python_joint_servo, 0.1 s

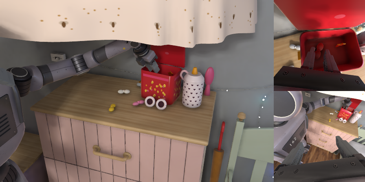R joints 100 34 -39 98 -47 91 -35, 302 -81 376, -18 79 -59, 85 42 30, 94. L joints 68 73 -37 75 -134 96 48, 457 680 145, 28 51 -82, 88 -48 1, 28. Torso joints 374. Camera 759 -437 615, -29 84 -45, 95 33 0
right.servo_j([1.743, 0.588, -0.675, 1.714, -0.819, 1.589, -0.604])
right.gripper.move(0.094)
left.servo_j([1.180, 1.281, -0.639, 1.315, -2.347, 1.676, 0.833])
left.gripper.move(0.028)
torso.move(0.374)

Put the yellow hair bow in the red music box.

left.servo_j([1.302, 1.231, -0.638, 1.340, -2.414, 1.818, 0.825])
